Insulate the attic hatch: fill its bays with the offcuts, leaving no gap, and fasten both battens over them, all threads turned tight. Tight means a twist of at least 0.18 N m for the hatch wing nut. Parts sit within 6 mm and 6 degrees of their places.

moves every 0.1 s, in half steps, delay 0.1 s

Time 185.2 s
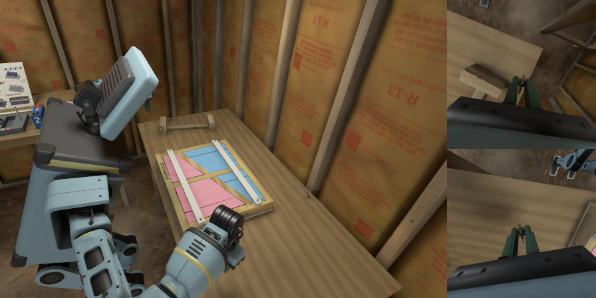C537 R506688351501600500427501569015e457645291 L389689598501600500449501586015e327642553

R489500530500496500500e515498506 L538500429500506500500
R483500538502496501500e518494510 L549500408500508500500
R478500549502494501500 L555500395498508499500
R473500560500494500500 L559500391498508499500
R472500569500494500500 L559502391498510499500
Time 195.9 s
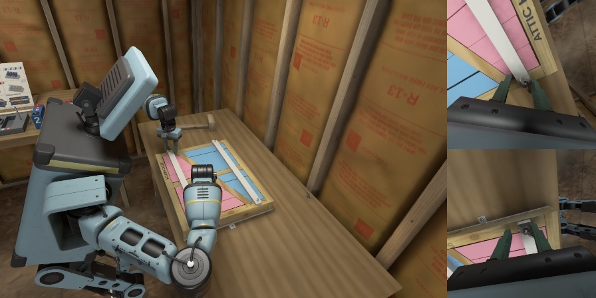C537 R486694401501600500409501458042e486649323 L440695505500600500404500529042e384650556

R491502485500496500500 L483502495
R495502481 L486500487
L494500493
L500502500500500500500
hold
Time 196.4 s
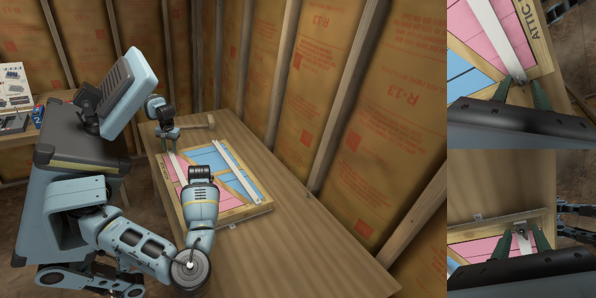C537 R484695400502600500411502455042e486649323 L438695505500600500403500526042e381650557

hold
hold
R501500498
R501500498
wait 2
R500502500500500500467 L500500500500500500467
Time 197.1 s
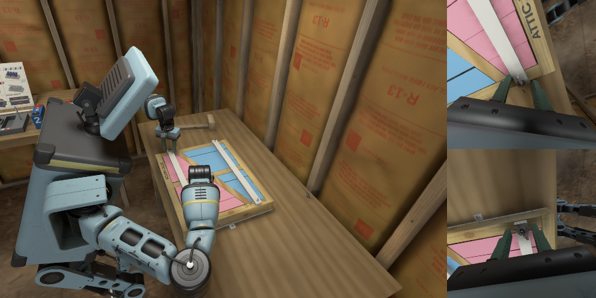C537 R484695400501600500411502455042e486649323 L438695505500600500403500526042e381650557

R500502500500504500500e500492500 L500502500500504500500
R500502500500528500500 L500502500500526500500
R500500500500554500500 L500502500500554500500
R500500500500576500500 L500500500500576500500
R500500500500592500500 L500500500500592500500e500496500
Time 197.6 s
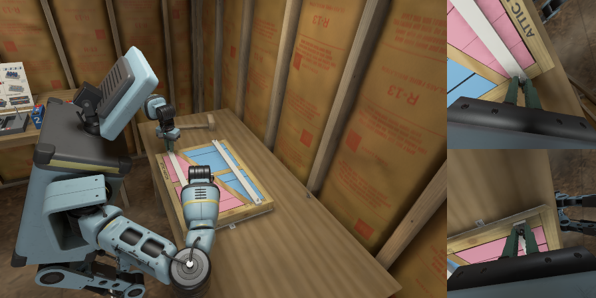C537 R484695400501600500403501474014e486648322 L438696505500600500411500545014e381651557

R500500500500598500494 L500500500500598500494
R500500500500598500500 L500500500500598500500
R500500500500600500500e500494500 L499500502500600500500
R500500500500600500500 L499500502500600500500
R500500500500600500500 L499500502502598501500
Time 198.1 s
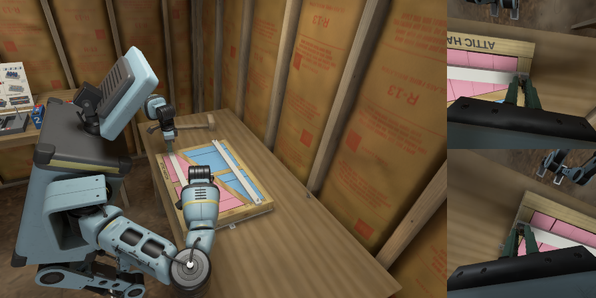C537 R484695400501600500419501559014e486649323 L438696505501600500479500598014e381651557

R501500498500596500500 L499500502502596501500e499494502
R501500498500586500500 L499500502502586501500
R501500498500570500500 L499500502502568501500
R501500498500542500500 L499500502500538500500
R501500498500518500500
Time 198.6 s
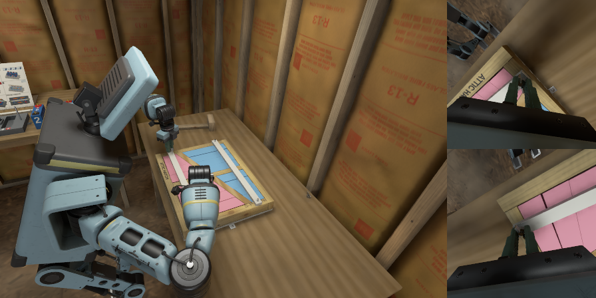C537 R484695400501600501485500599014e486649322 L438696505501600500557500582014e381650557

L499500502502502501500
hold
hold
L499500502500524500500
L499500502500550500500
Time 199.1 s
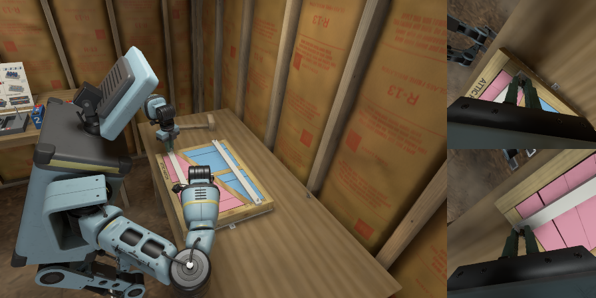C537 R484695400501600501491499600014e486649322 L438696505501600500562500579014e381650557

L499500502502570501500
L499500502502582501500
L499500502500578500500e497494501
L499500502500562500500
L499500502502536501500
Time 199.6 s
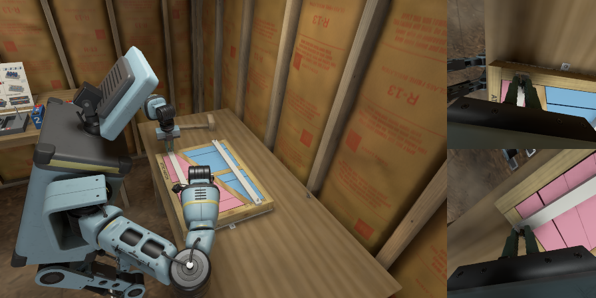C537 R484695400501600501492499600014e486649322 L438696505501600500596500528014e381651557

hold
hold
L499500502500520500500
L499500502500542500500
L499500502502550501500
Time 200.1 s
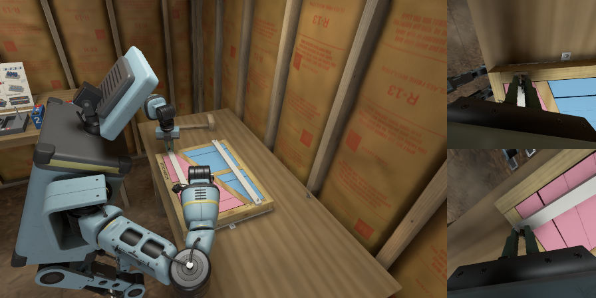C537 R484695400501600501492499600014e486649322 L438696505500600500600500507014e381650557

L499500502503546499500
L499500502501530498500
hold
L499500502500504500500
hold
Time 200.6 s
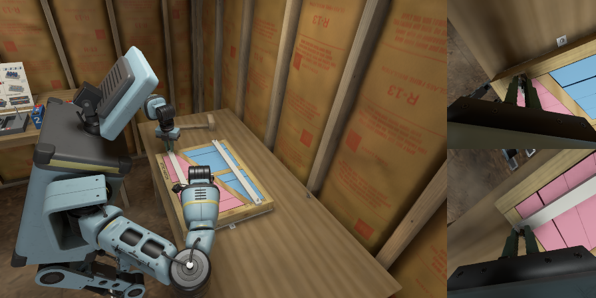C537 R484695400501600501492499600014e486649322 L438696505501600500597499477014e381651557

R501500498498502499528 L499500502500502500528
hold
hold
hold
R500498500 L501498498
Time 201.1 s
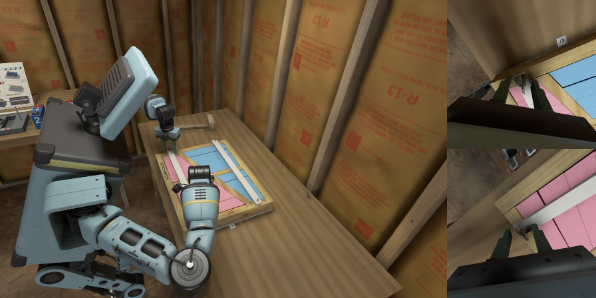C537 R484695400502600500493500600042e486649322 L438696505501600500597499476041e381651557

R500486500 L500486500
R499474502 L500474500
R499468502e503480503 L500468500
R500472500 L500470500
R500482500 L500482500
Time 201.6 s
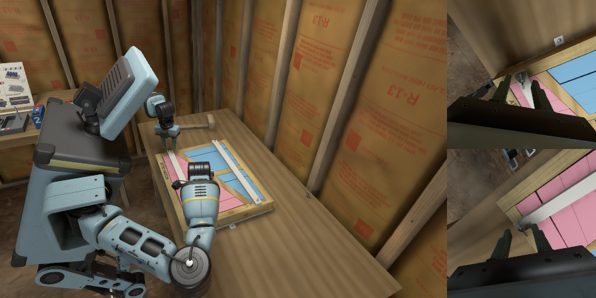C537 R484691400502600500493500600042e486647323 L438692505501600500597499476042e381649557

R500494500
hold
hold
B501500501
B508499507
B522498518
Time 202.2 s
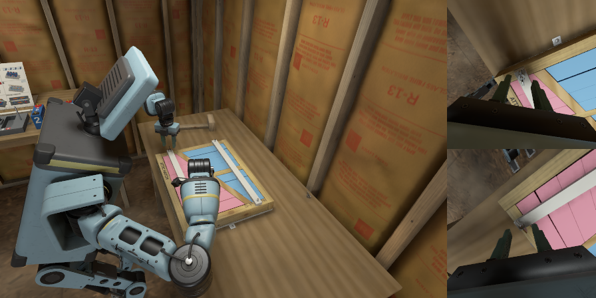C537 R484688400502600500493500600042e486645323 L438689505501600500597499476042e382648557

B537496531
B548496541
B555496546
B557495548
B555495546
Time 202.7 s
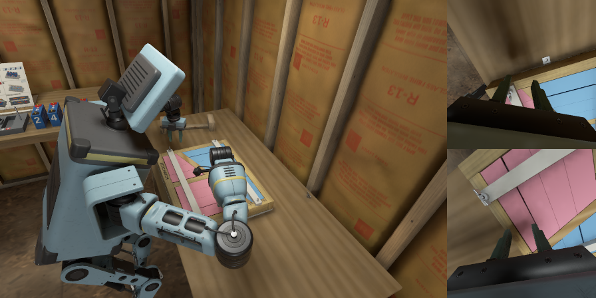C537 R501688417502600500483500599042e515645345 L444689517501600500599499486042e383648564

B547496540
B535497530
B520498518
hold
hold
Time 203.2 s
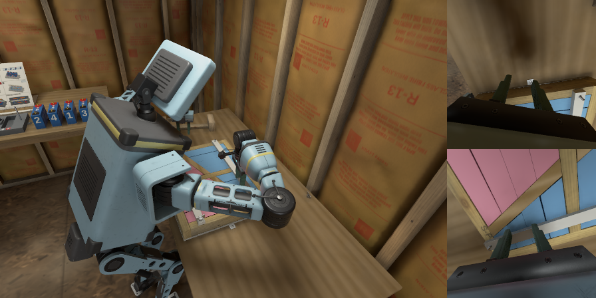C537 R523689446501600500469500595042e544645372 L453689536500600500600500500042e385648573

hold
hold
hold
hold
hold
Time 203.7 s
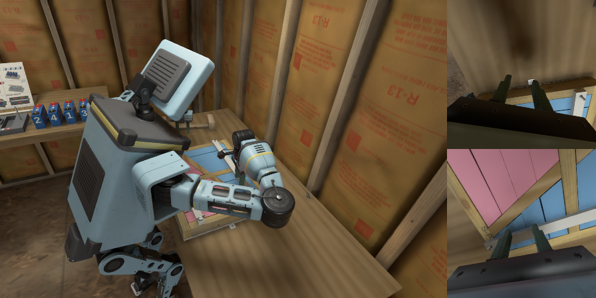C537 R523688446502600500469500595042e544645372 L452689536501600500600499501042e384648572

R510500500500494500529 L497500508500494500500
R524500501500488500500 L492500519500486500500
R547500502500478500500 L484500536500474500500
R569500503500466500500 L478500551500462500500
R592502503500454500500 L469502572500448500500
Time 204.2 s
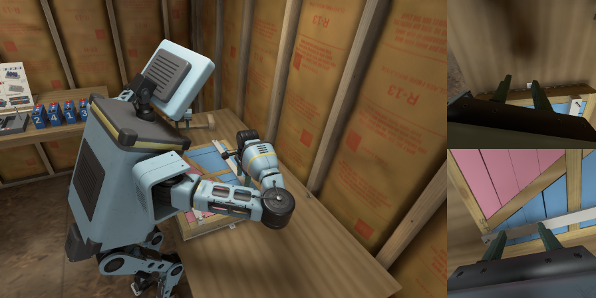C537 R526688446502600500462500593065e544646371 L451689539501600500600499508042e380648572

R609502504500446500500 L463502588500436500500
R617500506500442500500 L458502599500428500500
R620500506500440500500e505494522 L455500605500424500500
R623502505500438497500e506492528 L453500608500422500500
R623500505500438497500e507494539 L454500607500422500500
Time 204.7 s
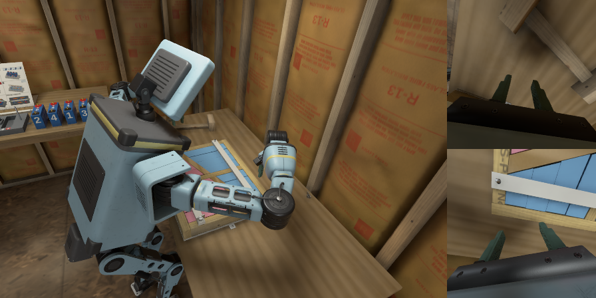C537 R557688448500600500421500561071e544646372 L440689564501600500575499566042e363647570

R623500505501440498500e509496550 L454502607502422501500
R622502507501440498500e507496559 L456502608502422501500
R612502507501444498500e505492565 L456502608500422500500
R596504507500452497500e504490572 L455506605500424500500
R570516505500464497500 L458520595502432501500
